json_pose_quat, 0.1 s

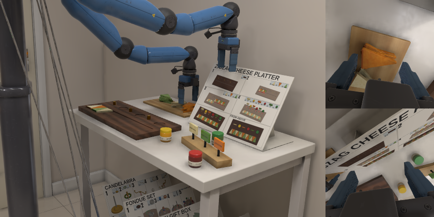R 717 -44 272, 0 0 -100, 0 -100 0, 94. L 652 211 70, 0 0 -100, -91 -42 0, 85. Base. Camera -23 -1486 520, 30 92 -26, 95 -30 2
{"right": {"position": [0.717, -0.044, 0.272], "rotation": [0.000, -1.000, 0.000, 0.000], "gripper": 0.094}, "left": {"position": [0.652, 0.211, 0.070], "rotation": [0.001, 0.843, -0.538, 0.000], "gripper": 0.085}, "base": [0.000, 0.000, 0.000]}

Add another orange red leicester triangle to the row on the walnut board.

{"right": {"position": [0.716, -0.044, 0.272]}, "left": {"position": [0.652, 0.212, 0.058], "rotation": [-0.003, 0.858, -0.514, -0.001]}}
